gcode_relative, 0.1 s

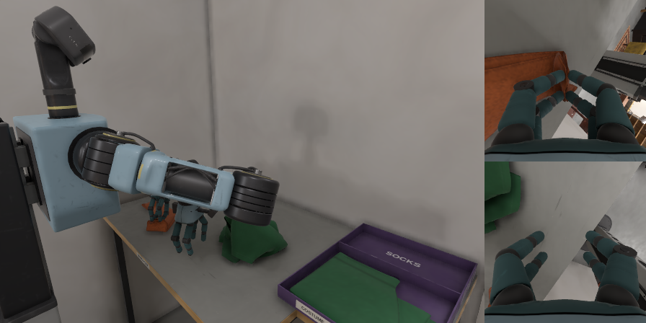R 289 -139 116, 0 0 -100, -91 -42 0, 59, tips 19 -38 131, 19 37 131, -19 37 131, -19 -37 131. L 349 210 45, -48 -40 -78, -60 -50 62, 2, tips 18 11 130, 19 -7 128, -19 -8 129, -19 8 129. Base. Camera -105 -785 574, 66 70 -27, 72 -69 -3

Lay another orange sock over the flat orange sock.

T1 G91 G1 X0.0 Y0.0 Z0.0 A0.0 B0.0 C0.0 S59.2
T2 G91 G1 X2.0 Y1.9 Z-3.9 A-0.6 B1.0 C0.0 S0.0
